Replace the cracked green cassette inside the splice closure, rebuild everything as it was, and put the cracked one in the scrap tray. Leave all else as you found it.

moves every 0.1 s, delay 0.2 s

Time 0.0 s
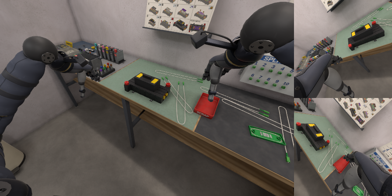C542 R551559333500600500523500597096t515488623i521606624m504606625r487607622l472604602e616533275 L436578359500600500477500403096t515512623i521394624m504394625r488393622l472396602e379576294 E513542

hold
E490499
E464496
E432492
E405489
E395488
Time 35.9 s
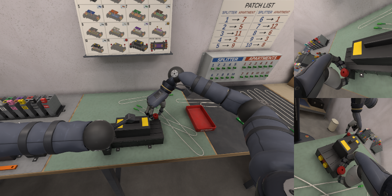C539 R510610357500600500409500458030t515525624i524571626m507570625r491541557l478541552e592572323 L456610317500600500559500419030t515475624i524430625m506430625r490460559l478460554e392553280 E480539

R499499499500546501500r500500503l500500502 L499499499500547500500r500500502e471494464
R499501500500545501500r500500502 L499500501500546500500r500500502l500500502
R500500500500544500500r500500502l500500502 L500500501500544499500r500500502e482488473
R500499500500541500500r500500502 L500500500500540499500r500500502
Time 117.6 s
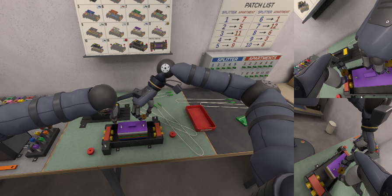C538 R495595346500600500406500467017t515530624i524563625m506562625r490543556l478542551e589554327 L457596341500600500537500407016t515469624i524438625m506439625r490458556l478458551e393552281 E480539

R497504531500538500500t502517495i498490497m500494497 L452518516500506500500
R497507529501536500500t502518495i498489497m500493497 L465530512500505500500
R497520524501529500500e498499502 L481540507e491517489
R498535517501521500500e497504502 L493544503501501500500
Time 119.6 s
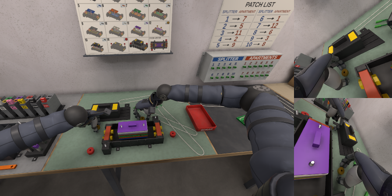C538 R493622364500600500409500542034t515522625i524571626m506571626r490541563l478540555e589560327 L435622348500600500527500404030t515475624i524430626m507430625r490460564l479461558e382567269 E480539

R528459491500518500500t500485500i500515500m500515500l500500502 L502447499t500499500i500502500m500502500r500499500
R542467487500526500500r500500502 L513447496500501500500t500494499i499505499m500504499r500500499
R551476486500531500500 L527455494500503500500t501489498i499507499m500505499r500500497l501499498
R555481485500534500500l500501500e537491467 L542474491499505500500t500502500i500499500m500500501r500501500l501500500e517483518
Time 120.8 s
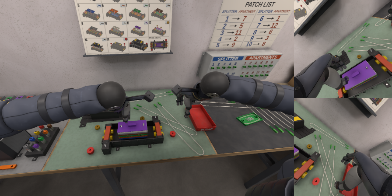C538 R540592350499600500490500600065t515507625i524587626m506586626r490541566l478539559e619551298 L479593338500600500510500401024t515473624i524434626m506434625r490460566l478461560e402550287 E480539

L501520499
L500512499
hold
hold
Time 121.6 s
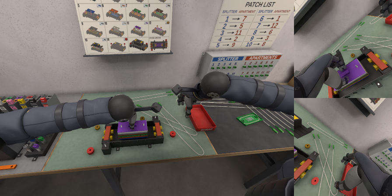C538 R541592350500600500491500600065t515507625i524587626m506586626r490541566l478539559e620551298 L483603337500600500509500400024t515473624i524434626m506434625r490460566l478461560e407555289 E480539

hold
Lt500496501i500505500m500505500
hold
Lt500496500i500506500m500505500
Lt500494500i500506500m500505500
Li500506500m500505500
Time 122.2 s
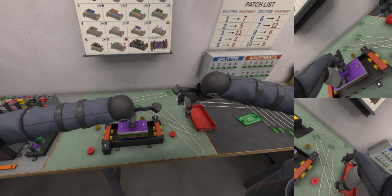C538 R541592350500600500491500600065t515507625i524587626m506586626r490541566l478539559e620551298 L483603338500600500509500400016t515469625i524438626m506439625r490460566l478461560e407555289 E480539

Lt500495500i500506500m500505500
Lt500499500i500502500m500501500
Lt500492497i499504498m500503498r500500499l500500499
Lt501485495i498507497m499505497r500500497l501500497
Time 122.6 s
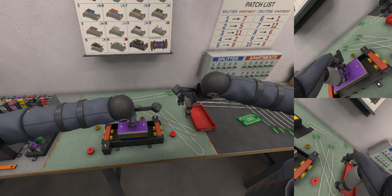C538 R541592350500600500491500600065t515507625i524587626m506586626r490541566l478539559e620551298 L483603338500600500509500400009t515467625i524443626m506442626r490460566l478461560e407555289 E480539

Lt502481493i498509496m499508496
Lr500500497l501499497
Lr500500497l501499497
hold
Lr500500497l500500498
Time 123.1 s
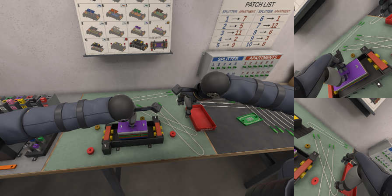C538 R541592350500600500491500600065t515507625i524587626m506586626r490541566l478539559e620551298 L483603338500600500509500400007t515465624i524443625m506443625r490460563l479461557e407555289 E480539

Lr500500497l500500498
hold
L499493500r500499497l500499498
L499481500
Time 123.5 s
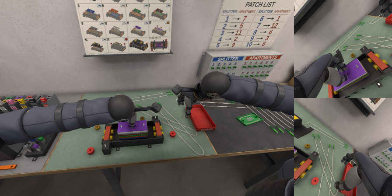C538 R541592350500600500491500600065t515507625i524587626m506586626r490541566l478539559e620551298 L483603338500600500509500400007t515465624i524443625m506443625r490460559l479460554e407555289 E480539

L490476499e493484496
L474480497r499499499l500499499
L457489496
L443497495500501500500
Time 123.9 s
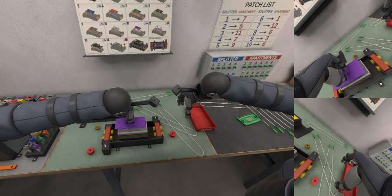C538 R541593350500600500491500600065t515507625i524587626m506586626r490541566l478539559e619552298 L479596337500600500509500400007t515465624i524443625m506443625r490459557l479459552e405552288 E480539

L437502494r500498499e452502460
L435503493
L436503494
L437504494
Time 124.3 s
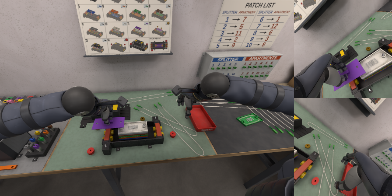C538 R541593350500600500491500600065t515507625i524587626m506586626r490541566l478539559e620551298 L451595335500600500509500400007t515465624i524443625m506443625r490457556l478458551e382552270 E480539

L442511495e473504457
L453523496
L469535497
L486545499
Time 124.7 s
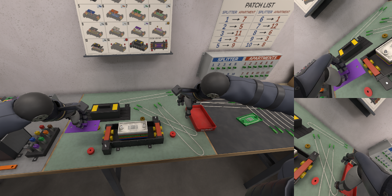C538 R541592350500600500491500600065t515507625i524587626m506586626r490541566l478539559e620551298 L426600333501600500508500400007t515465624i524443625m506443625r490457556l478458551e370555252 E480539

L496544500
L500534500
L501523499t501491497i499505498m500504498
L501515499t501500500i500501500m500501500
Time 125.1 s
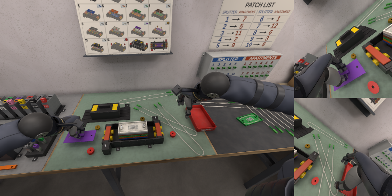C538 R541592350500600500491500600065t515507625i524587626m506586626r490541566l478539559e620551298 L422616332500600500508500400007t515465624i524443625m506443625r490457556l478458551e369562248 E480539

L500509500t500502500i500498500m500498500
Lt500502500i500497500m500497500
Lt500503500i500496500m500496500
Lt500505500i500493500m500494500r500501502l500501501
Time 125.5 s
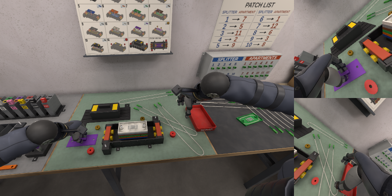C538 R541592350500600500491500600065t515507625i524587626m506586626r490541566l478539559e620551298 L422623332500600500509500400011t515467624i524442626m506442625r490457556l478458551e369566248 E480539

Lt500504500r500500504l500502504
Lr500501504l500501503
Lr500503504l501501505
Lr500503504l501501504
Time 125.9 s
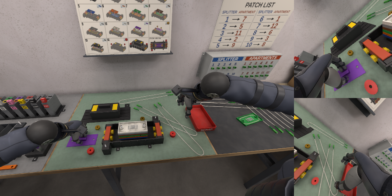C538 R541592350500600500491500600065t515507625i524587626m506586626r490541566l478539559e620551298 L422622332500600500509500400022t515472624i524435625m506435625r490457559l478460554e369566248 E480539

Lr500500503l501501504
Lr500499503l500500502
Lr500500502l500500502
L500494500r500500502
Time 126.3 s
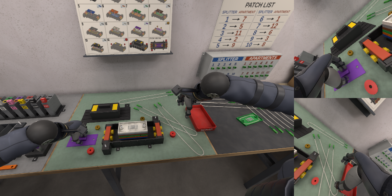C538 R541592350500600500491500600065t515507625i524587626m506586626r490541566l478539559e620551298 L422622332500600500509500400022t515472624i524434626m506435625r490459563l479461558e369566248 E480539

L500484500e499489501
L500472500t500508500i499492500m500491500r500500501
L500462500t500517500i499484500m500483500
L502455500t500520500i500480500m500480500
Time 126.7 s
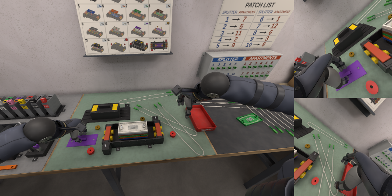C538 R541593350500600500491500600065t515507625i524587626m506586626r490541566l478539559e620551298 L423618332500600500508500400023t515472624i524434626m506435625r490459565l478461560e369564248 E480539

L506453500
L518461501
L534476503e513486527
L545489505e520489535
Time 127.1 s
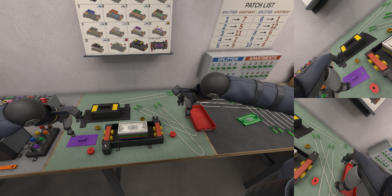C538 R541593350500600500491500600065t515507625i524587626m506586626r490541566l478539559e620551298 L424599333500600501509501400063t515492624i524414626m506415625r490459566l478461560e369557250 E480539

L549497506
L549500505
L549500504
L549500504
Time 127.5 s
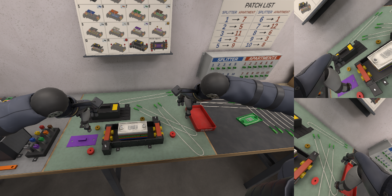C538 R541593350500600500491500600065t515507625i524587626m506586626r490541566l478539559e620551298 L444594334500600500508500400065t515493624i524413626m506414625r490459566l478461560e376552263 E480539

L550501504e536496534
L550501504e537495531
L548500504e539495528
L541504504e536501523
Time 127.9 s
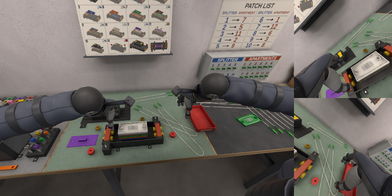C538 R541594350500600500491500600065t515507625i524587626m506586626r490541566l478539559e620552298 L466595336500600500509500400065t515493624i524413626m506414625r490459566l478461560e391553279 E480539

L530510503500500500500e528504516
L517517501
L506521500
L500522500
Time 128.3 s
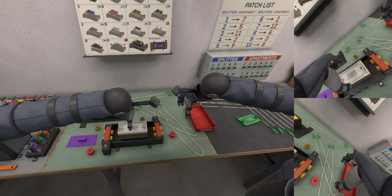C538 R541593350500600500491500600065t515507625i524587626m506586626r490541566l478539559e619551298 L482598338500600500509500400065t515493624i524413626m506414625r490460566l478461560e405551289 E480539

L499522500
L500520500
L500518500
L500513500
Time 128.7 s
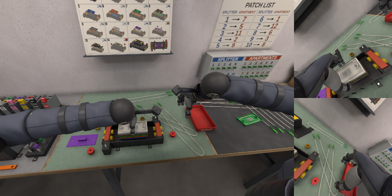C538 R541593350500600500491500600065t515507625i524587626m506586626r490541566l478539559e620551298 L483608338500600500509500400065t515493624i524413626m506414625r490460566l478461560e407558289 E480539

hold
hold
hold
hold
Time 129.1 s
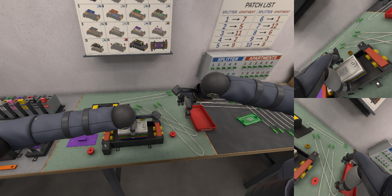C538 R541593350500600500491500600065t515507625i524587626m506586626r490541566l478539559e620551298 L483612338500600500509500400065t515493624i524413626m506414625r490460566l478461560e407560289 E480539

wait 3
Lt500494500i500508500m500508500
Li500511500m500510500
Lt500494500i500505500m500505500
Lt500499500
Lt500491499i499502499m500502499r500500499l501500499
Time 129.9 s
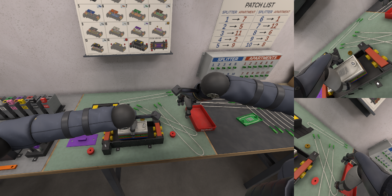C538 R541593350500600500491500600065t515507625i524587626m506586626r490541566l478539559e620551298 L483611338500600500509500400056t515490624i524420626m506420625r490460566l478461560e407560289 E480539

Lt501485499i499506499m500506499r500500497l501500497
Lt501481498i499509499m500508498
Lt501483498m500509498r500500497
Lt501482498i499510499m500510498r500500497l501500497
hold
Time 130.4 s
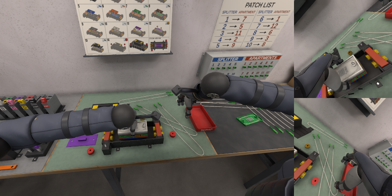C538 R541593350500600500491500600065t515507625i524587626m506586626r490541566l478539559e620551298 L483612338500600500509500400053t515488624i524420625m506420625r490460563l479461557e407560289 E480539

Lr500500497
Lr500500497l500500498
L500495499
L500488499r500499498l500500498
L500482500
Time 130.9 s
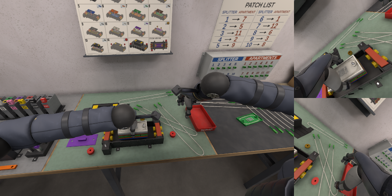C538 R541593350500600500491500600065t515507625i524587626m506586626r490541566l478539559e620551298 L483611338500600500509500400053t515488624i524420625m506420625r490460559l479461554e407560289 E480539

L500480500
L500480500r499499499l500499499e501485501
L500481500
L499481500
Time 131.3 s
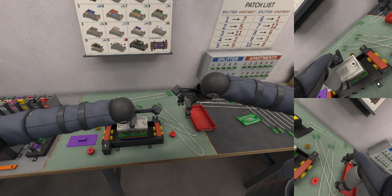C538 R541593350500600500491500600065t515507625i524587626m506586626r490541566l478539559e620551298 L483604338500600500509500400053t515488624i524420625m506420625r490459558l479461552e407557289 E480539

L496481499r500499499l500499499
L488484498
L478488498
L471493497
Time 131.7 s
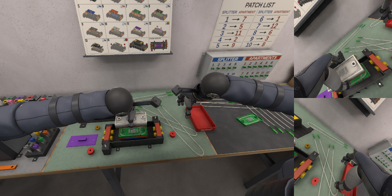C538 R541593350500600500491500600065t515507625i524587626m506586626r490541566l478539559e620551298 L480595337500600500509500400053t515488624i524420625m506420625r490458556l478459551e405551288 E480539

L467497496
L465499496
L464500497e472500478
R493500498t500502500m500499500 L464500496e474499477
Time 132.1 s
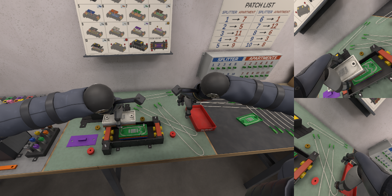C538 R541593350500600500491500600065t515507625i524587626m506586626r490541566l478539559e620551298 L467593336500600500509500400053t515488624i524420625m506420625r490458556l478459551e393551281 E480539

R479501495t501508500i500497500m500496499r500500498l500500499 L464500496e474500475
R463502492t500502500i499500500m500498500r500499500l501500500 L464501496e478501476
R450502490t500508500i500496500m500495500r500500498l501500499 L464500497
R443502488t500497500i500500499m500501500r500500501l500500501e450491549 L464500497
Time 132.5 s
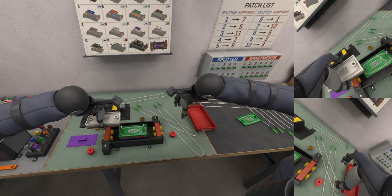C538 R532593348500600500491500600058t515511625i524585626m506584625r490541565l479539559e614550306 L451593335500600500509500400053t515488624i524420625m506420625r490458556l478459551e382551270 E480539

R441502487e443490546 L464500496
R440502486i500501500 L464500496
R441503486t500498500 L464500496
R443503487 L467499497t500481497i500509499r500499500l500499500e487499476
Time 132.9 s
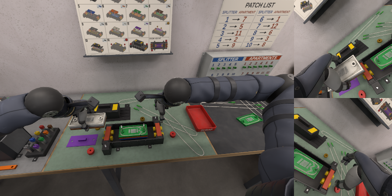C538 R507593343500600500491500600060t515509625i524585625m506584625r490540566l478539560e590546326 L435593333500600500509500400053t515488624i524420625m506420625r490458556l478459551e373552258 E480539

R447505488 L471500497e490497479
R461512491 L480500497
R480523495 L492499499
R495528499 L500499500
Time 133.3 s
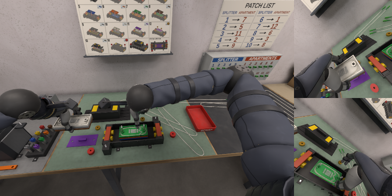C538 R486596338500600500491500600061t515509625i524585625m506585625r490541566l478539560e569546334 L423594332500600500509500400053t515488624i524420625m506420625r490457556l478458551e369553250 E480539

R501528500
R501525500
R500523499
R500517499
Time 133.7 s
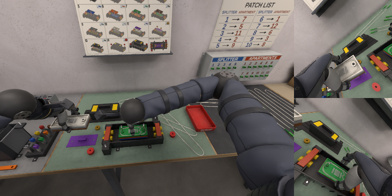C539 R483608337500600500491500600061t515509625i524585625m506585625r490541566l478539560e562553336 L422594332500600500509500400053t515488624i524420625m506420625r490457556l478458551e368553248 E480539

Re500502500
R501501500
hold
hold
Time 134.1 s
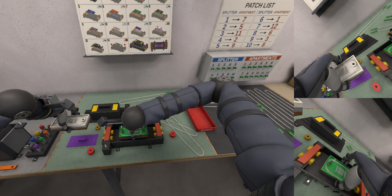C538 R483614338500600500491500600061t515509625i524585625m506585625r490541566l478539560e562557336 L422594332500600500509500400053t515488624i524420625m506420625r490457556l478458551e368553249 E480539

hold
R500500500
Lt502482498
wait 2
Rt500504500i500495500m500495500
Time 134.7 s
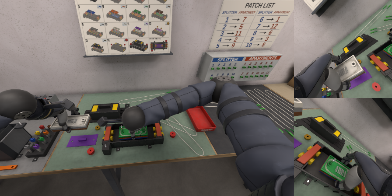C538 R483614338500600500491500600061t515509625i524585625m506585625r490541566l478539560e562556336 L422594332500600500509500400053t515488624i524420625m506420625r490457556l478458551e368553249 E480539

hold
Rt500504500i500495500m500495500
Rt500501500i500499500m500499500
Rt500507500i500497500m500497500r500500499l501500499
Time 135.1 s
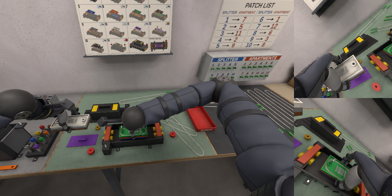C538 R483614338500600500491500600056t515510625i524582626m506582625r490541566l478539560e562556336 L422594332500600500509500400053t515488624i524420625m506420625r490457556l478458551e368553249 E480539

Rt501514499i499494500m500494499r500500497l501500497
Rt501519498i499492499m500492498
Rr500500497
Rt501518497i500490498m500490498r500500497l500500498
Ri500490499l500500498
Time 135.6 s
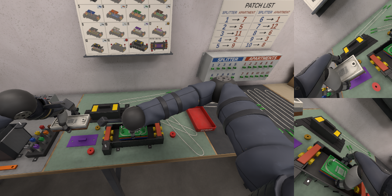C538 R483614338500600500491500600053t515512625i523580625m507580625r490540563l479539557e562556336 L422594332500600500509500400053t515488624i524420625m506420625r490457556l478458551e368553249 E480539

Rr500500497l501501498
Ri499491499m499491498r500500497l501501498
R500494500
R500483500r500501497l500500498
R500475500
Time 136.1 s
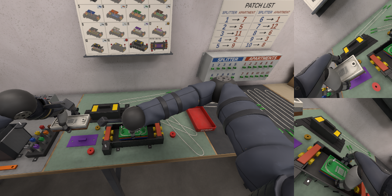C538 R483614337500600500491500600053t515512624i524580625m506580625r490540560l479540554e562556336 L422594332500600500509500400053t515488624i524420625m506420625r490457556l478458551e368553249 E480539

R500472499e502483500
R502472500500499500500r499501498l500501499e505481499
R504472501500498501500
R515477504501493502500
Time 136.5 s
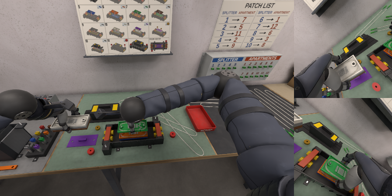C538 R483603337500600500491500600053t515512624i524580625m506580625r491541557l479540552e563552336 L422595332500600500509500400053t515488624i524420625m506420625r490457556l478458551e368553249 E480539

R530485510502485503500
R544493514504478504500r500501499l500501499
R554499516505474506500
R556502516504473506500
